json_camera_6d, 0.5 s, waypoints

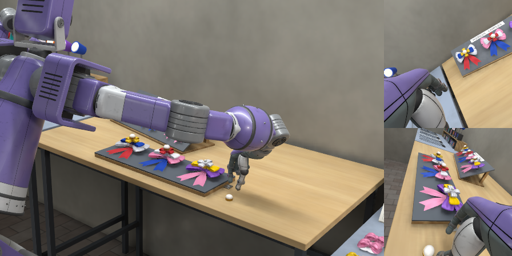R 125 159 1557, -22 95 24, -36 -30 88, 20, tips 15 22 124, 15 71 125, 6 44 74, -10 40 66. L -554 -209 1962, -3 95 32, -62 23 -75, 96, tips 15 12 123, 21 -106 124, 4 -106 125, -13 -107 122. Base. Camera 690, 3 -95 -32
{"right": {"position": [0.125, 0.159, 1.557], "rotation": [-0.905, -0.107, -0.412, -0.365, -0.304, 0.880], "gripper": 0.020, "thumb": [0.015, 0.022, 0.124], "index": [0.015, 0.071, 0.125], "middle": [0.006, 0.044, 0.074], "ring": [-0.010, 0.040, 0.066]}, "left": {"position": [-0.554, -0.209, 1.962], "rotation": [0.788, 0.216, -0.577, -0.616, 0.234, -0.752], "gripper": 0.096, "thumb": [0.015, 0.012, 0.123], "index": [0.021, -0.106, 0.124], "middle": [0.004, -0.106, 0.125], "ring": [-0.013, -0.107, 0.122]}, "base": [0.000, 0.000, 0.000]}

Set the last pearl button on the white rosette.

{"right": {"position": [0.111, 0.185, 1.548], "rotation": [-0.905, -0.106, -0.411, -0.364, -0.303, 0.881], "gripper": 0.021, "thumb": [0.015, 0.022, 0.124], "index": [0.015, 0.071, 0.125], "middle": [0.006, 0.044, 0.075], "ring": [-0.010, 0.040, 0.067]}, "left": {"position": [-0.554, -0.209, 1.962], "rotation": [0.788, 0.216, -0.577, -0.616, 0.234, -0.753], "gripper": 0.096, "thumb": [0.015, 0.012, 0.123], "index": [0.021, -0.106, 0.124], "middle": [0.004, -0.106, 0.125], "ring": [-0.013, -0.107, 0.122]}, "base": [0.000, 0.000, 0.000]}
